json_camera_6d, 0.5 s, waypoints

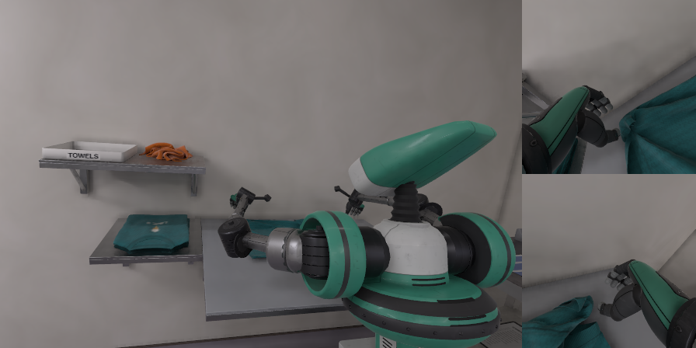R 471 217 1539, -17 81 57, 61 -37 70, 39, tips 15 20 124, 21 74 125, 4 74 126, -13 74 122, -27 76 109. L -97 182 1370, -17 79 58, 15 61 -78, 40, tips 15 -20 124, 21 -74 125, 4 -75 125, -12 -75 121, -28 -77 110. Base. Camera 1354, 9 -98 -19
{"right": {"position": [0.471, 0.217, 1.539], "rotation": [-0.776, -0.464, 0.427, 0.607, -0.367, 0.704], "gripper": 0.039, "thumb": [0.015, 0.020, 0.124], "index": [0.021, 0.074, 0.125], "middle": [0.004, 0.074, 0.126], "ring": [-0.013, 0.074, 0.122], "little": [-0.027, 0.076, 0.109]}, "left": {"position": [-0.097, 0.182, 1.370], "rotation": [0.973, 0.044, 0.227, 0.155, 0.606, -0.780], "gripper": 0.040, "thumb": [0.015, -0.020, 0.124], "index": [0.021, -0.074, 0.125], "middle": [0.004, -0.075, 0.125], "ring": [-0.012, -0.075, 0.121], "little": [-0.028, -0.077, 0.110]}, "base": [0.000, 0.000, 0.000]}

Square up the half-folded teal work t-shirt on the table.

{"right": {"position": [0.477, 0.203, 1.511], "rotation": [-0.918, -0.321, 0.232, 0.352, -0.390, 0.851], "gripper": 0.050, "thumb": [0.015, 0.014, 0.124], "index": [0.021, 0.080, 0.125], "middle": [0.004, 0.080, 0.126], "ring": [-0.013, 0.080, 0.122], "little": [-0.027, 0.082, 0.110]}, "left": {"position": [-0.081, 0.179, 1.315], "rotation": [0.964, 0.036, 0.263, 0.218, 0.457, -0.862], "gripper": 0.055, "thumb": [0.015, -0.013, 0.124], "index": [0.021, -0.081, 0.125], "middle": [0.004, -0.081, 0.125], "ring": [-0.012, -0.081, 0.122], "little": [-0.028, -0.083, 0.109]}, "base": [0.000, 0.000, 0.000]}
